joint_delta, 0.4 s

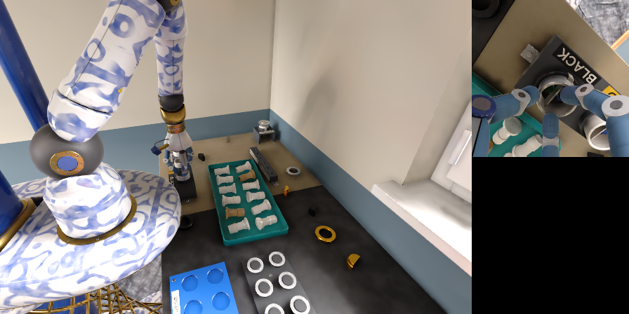R joints -21 35 46 133 -50 33 -2, 215 280 887, -1 -4 -100, -33 94 -3, 26, tips 0 -21 147, 18 10 146, -18 11 147. Torso joints 581. Base. Camera 323 -417 1354, 10 84 -53, 99 -13 -3

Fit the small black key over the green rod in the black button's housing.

R658469607480562576313508t500496500i504502500m497502500
